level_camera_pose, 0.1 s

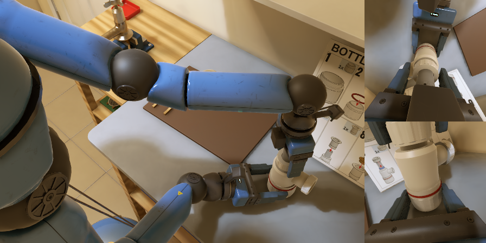R 162 854 448, 96 25 16, 16 0 -99, 67. L 178 744 449, 0 100 0, -14 0 99, 65. Camera 884, -7 79 61, 100 9 0
R541713362596525516516500401067 L545686362500600500486500599065

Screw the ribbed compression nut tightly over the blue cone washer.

R541713362596524516516500401058 L545686362500600499468501595065
